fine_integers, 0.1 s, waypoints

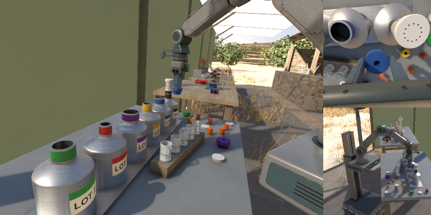R 647 98 209, 0 0 -100, 58 -81 1, 48. Base. Camera 16 622 338, 79 -55 -27, -56 -83 6
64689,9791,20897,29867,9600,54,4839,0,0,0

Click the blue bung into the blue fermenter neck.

64884,15846,22654,29902,9551,41,3700,22,0,3
